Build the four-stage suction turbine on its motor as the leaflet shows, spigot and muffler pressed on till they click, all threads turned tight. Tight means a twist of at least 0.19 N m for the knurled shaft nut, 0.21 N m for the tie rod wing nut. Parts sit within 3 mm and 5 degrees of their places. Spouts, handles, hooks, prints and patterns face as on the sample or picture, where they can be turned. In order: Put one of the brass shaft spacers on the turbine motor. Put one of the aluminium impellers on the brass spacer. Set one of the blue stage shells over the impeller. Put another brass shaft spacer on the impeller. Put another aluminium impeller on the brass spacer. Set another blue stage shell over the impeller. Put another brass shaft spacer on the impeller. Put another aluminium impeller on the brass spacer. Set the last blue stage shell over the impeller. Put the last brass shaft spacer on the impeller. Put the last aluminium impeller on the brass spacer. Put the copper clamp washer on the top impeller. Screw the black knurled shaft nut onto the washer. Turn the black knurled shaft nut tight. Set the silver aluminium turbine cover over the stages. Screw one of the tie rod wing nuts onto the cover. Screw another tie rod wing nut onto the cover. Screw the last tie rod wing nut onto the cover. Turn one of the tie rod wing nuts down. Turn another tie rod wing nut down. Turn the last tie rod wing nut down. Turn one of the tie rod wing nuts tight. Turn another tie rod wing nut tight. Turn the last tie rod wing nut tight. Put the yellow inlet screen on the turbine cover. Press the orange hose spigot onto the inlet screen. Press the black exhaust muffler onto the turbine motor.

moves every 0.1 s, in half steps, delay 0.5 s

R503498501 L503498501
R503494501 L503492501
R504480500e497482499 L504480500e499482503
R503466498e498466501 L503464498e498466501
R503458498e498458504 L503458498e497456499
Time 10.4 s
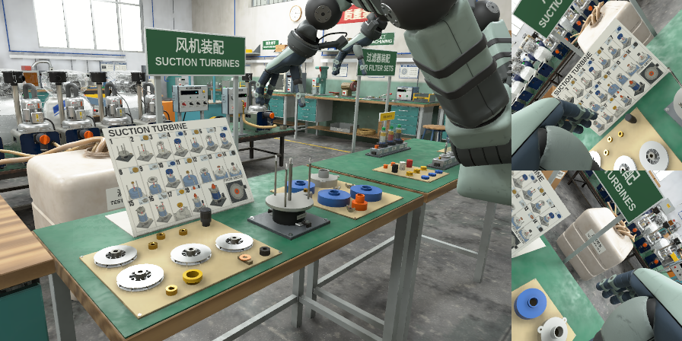C514 R570497548500600500423500564080t513490603i518589604m503590605r489590602e655459527 L514514457500600499577499436080t513510603i518411604m503411605r489410602e551472378

R504466500e498466504 L503466498e497464502
R503482501e498482501 L503482501e498480504
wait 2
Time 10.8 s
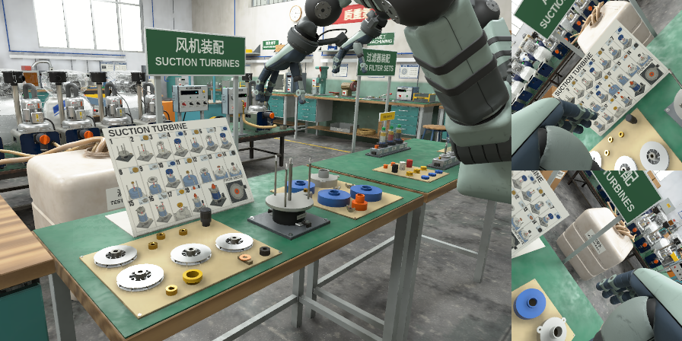C514 R570494548500600500423500564080t513490603i518589604m503590605r489590602e655458526 L514511457501600499577499436080t513510603i518411604m503411605r489410602e551471378

hold
hold
hold
B501505498
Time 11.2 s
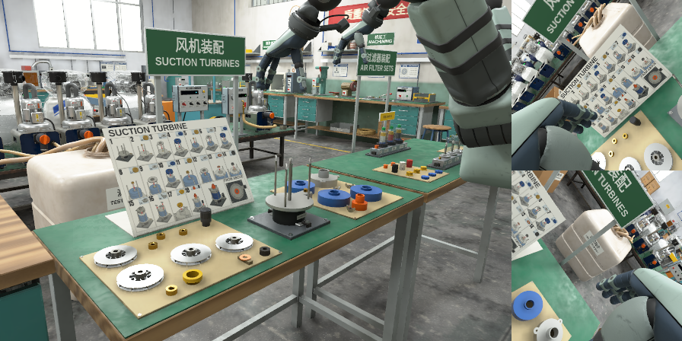C514 R570489548500600500423500564080t513490603i518589604m503590605r489590602e655451527 L514506457500600499577499436080t513510603i518411604m503411605r489410602e551464378

B503516493
B506530488
B509542483
B510551480
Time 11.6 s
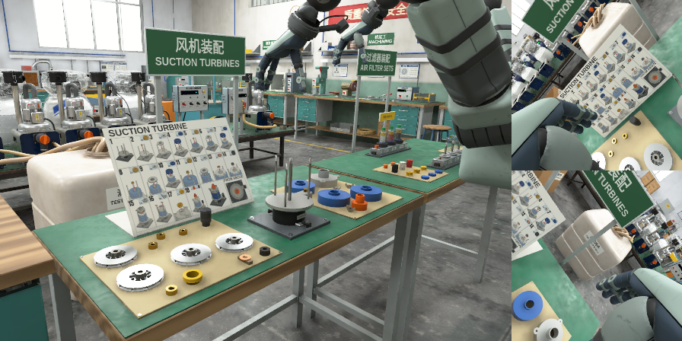C514 R570489548500600500423500564080t513490603i518589604m503590605r489590602e655451527 L514506457501600499577499436080t513510603i518411604m503411605r489410602e551464378

B511556478
B511555478
B511551479
B509543482
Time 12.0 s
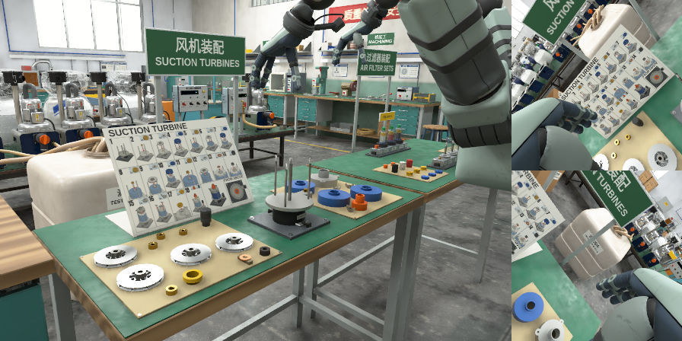C514 R568489546499600499425500566080t513490603i518589604m503590605r489590602e652451523 L510505456500600499575499434080t513510603i518411604m503411605r489410602e545464376

B507533487
B504519492
hold
hold
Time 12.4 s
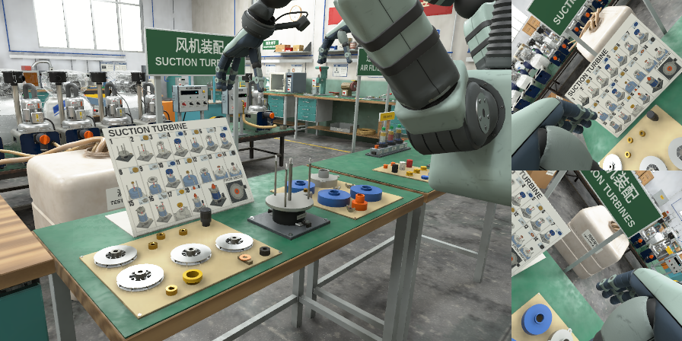C514 R554489534500600500429500570080t513490603i518589604m503590605r489590602e639451508 L491506448501600500571499430080t513510603i518411604m503411605r489410602e524464368

hold
R504498499
hold
hold
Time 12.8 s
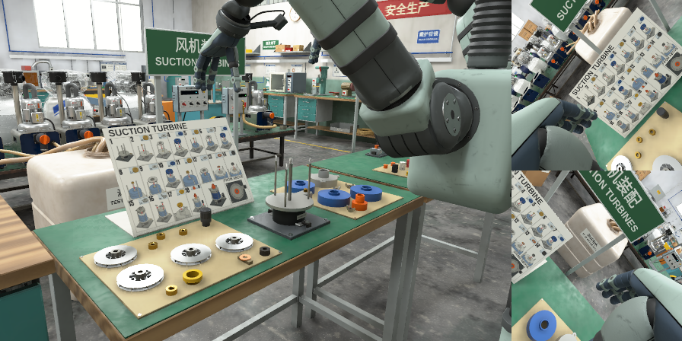C514 R548489530500600500431500573080t513490603i518589604m503590605r489590602e631451500 L481506446501600499569499427080t513510603i518411604m503411605r489410602e510463365

hold
hold
hold
hold
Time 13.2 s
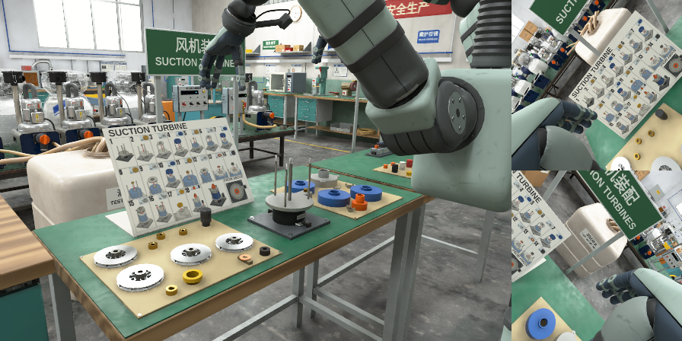C514 R550489531499600500431500573080t513490603i518589604m503590605r489590602e631451500 L484505448500600499568499427080t513510603i518411604m503411605r489410602e510464364

R507502502500496500500 L500500497500504500500
R508506506499492498500 L495502494499508498500
R517510514499486498500 L490504491499514498500
R524514522497478497500 L484504487497522500500
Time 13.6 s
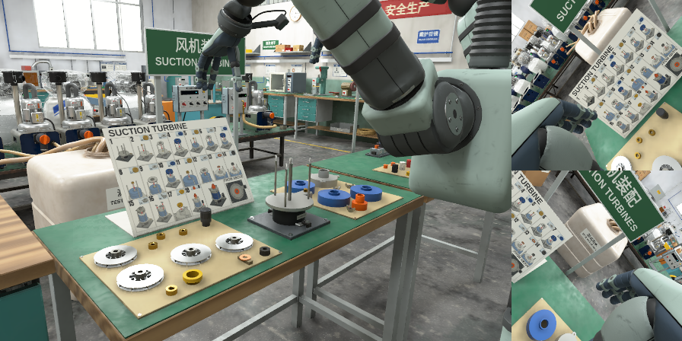C514 R549489530500600500431500573080t513490603i518589604m503590605r489590602e631451499 L482506447501600499569499427080t513510603i518411604m503411605r489410602e510464364

R534520532497470497500 L480506483496530498500
R538526536496466495500 L478508479496534498500
R542528538496464495500 L475510479495536497500
R540526539496462495500 L474508478495538497500
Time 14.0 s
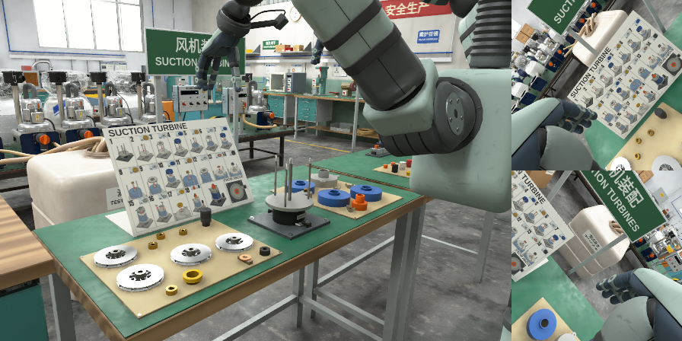C514 R550489531500600500429501570080t513490603i518589604m503590605r489590602e632452500 L482506446501600499566498425080t513510603i518411604m503411605r489410602e509464364

R540526539496460495500 L474508478494538499500
R540528539498462494500 L474510478494538499500
R542526538498462494500 L474510478494538499500
R541526536498462494500 L474508478494538499500
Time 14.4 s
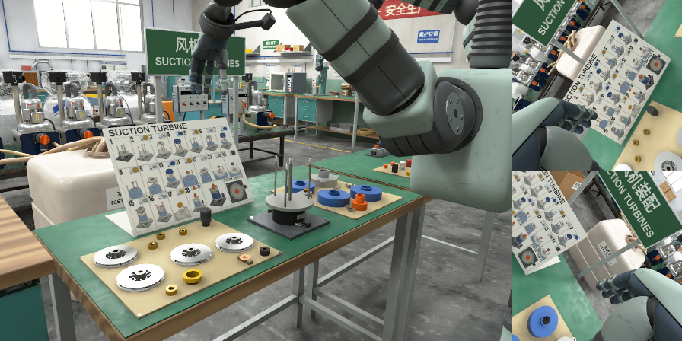C514 R557494538504600498415504553080t513490603i518589604m503590605r489590602e638456506 L477508443502600496548495412080t513510603i518411604m503411605r489410602e507468361

R541526536498462494500 L474508478494536499500
R540526539501462494500 L475510479493536501500
R540526539501462494500 L475510479493538501500
R542526538501462494500 L474510478494538502500
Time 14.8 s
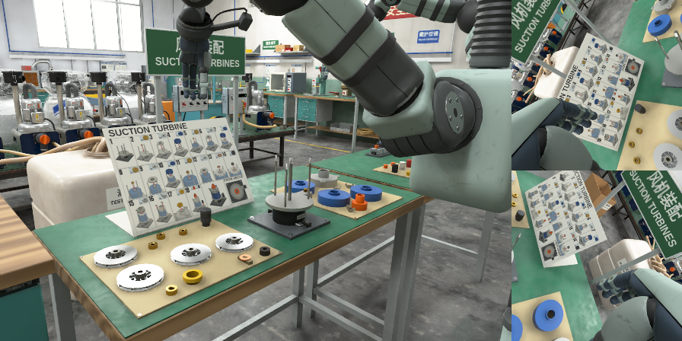C514 R565500547508600498404508528080t513490603i518589604m503590605r489590602e644460511 L471510438502600491522491403080t513510603i518411604m503411605r489410602e506470361

R541528536501462494500 L474508478494538502500
R541526536502462493500 L474508478494538502500
R541526536502462493500 L475508479494538502500
R539526535502464493500 L476510478495536504500
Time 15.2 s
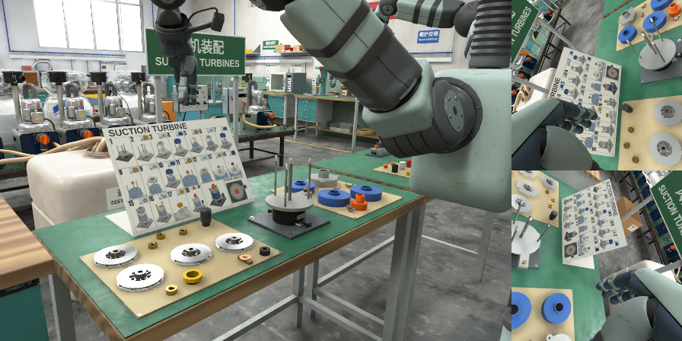C514 R573505555513599500401513501080t513490603i518589604m503590605r489590602e643462513 L465512434500599486496486401080t513510603i518411604m503411605r489410602e505469365

R534522532502468496500 L481508480495532504500
R529518525503474497500 L483504483495526504500e497500549
R521512516503482497500 L488502486497518503500
R515508508502490499500 L495502491497512503500
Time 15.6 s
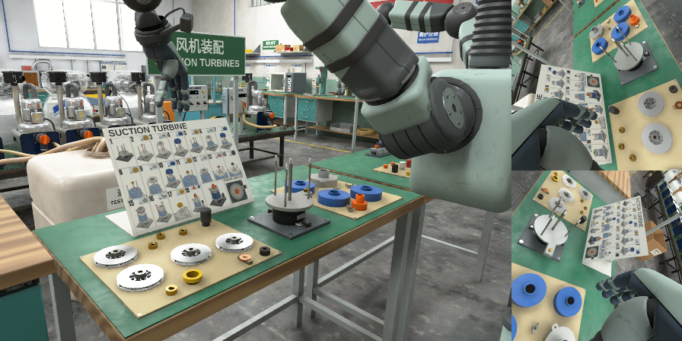C514 R581511563517598505405518474080t513490603i518589604m503590605r489590602e637463514 L459514429495598483469482406080t513510603i518411604m503411605r489410602e506465375

L501502494498506501500
R504500499500498500500 L502500496
hold
hold
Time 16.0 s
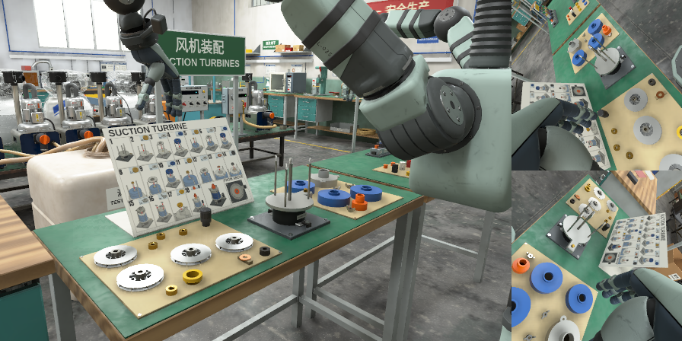C514 R588516570518598510413521454080t513490603i518589604m503590605r489590602e631465516 L454516426489598482451479416080t513510603i518411604m503411605r489410602e506463385

hold
hold
R502498496
R503498495
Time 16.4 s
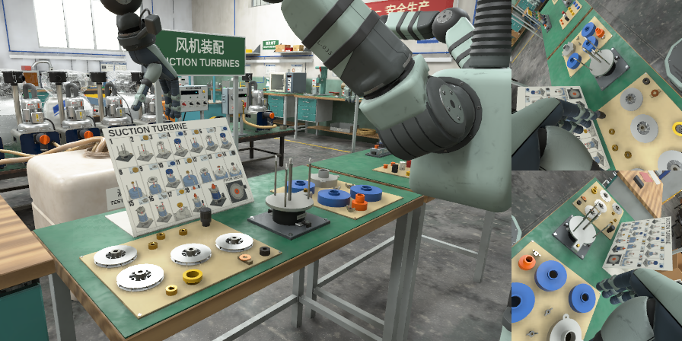C514 R589517571519598511415522451080t513490603i518589604m503590605r489590602e630466516 L454516425488598482447478418080t513510603i518411604m503411605r489410602e506463387

hold
hold
hold
Lm500501500
Li498500500m500513500r500507501
